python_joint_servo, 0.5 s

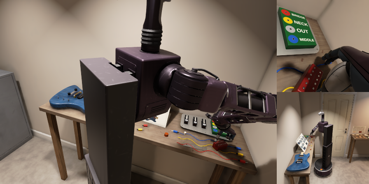R joints 79 28 -126 91 31 -56 113, 536 -120 67, 0 0 -100, 97 -24 0, 81, tips 13 -8 104, 20 87 105, 5 87 106, -8 34 55, -18 33 50. Torso joints 837. Base. Camera -259 -413 657, 50 75 -44, 85 -53 7
arm.servo_j([1.383, 0.482, -2.192, 1.580, 0.538, -0.981, 1.974])
arm.gripper.move(0.081)
arm.move_thumb(0.013, -0.008, 0.104)
arm.move_index(0.020, 0.087, 0.105)
arm.move_middle(0.005, 0.087, 0.106)
arm.move_ring(-0.008, 0.034, 0.055)
arm.move_little(-0.018, 0.033, 0.050)
torso.move(0.837)
base.move(0.000, 0.000, 0.000)

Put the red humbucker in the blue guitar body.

arm.servo_j([1.332, 0.463, -2.187, 1.520, 0.507, -0.955, 1.984])
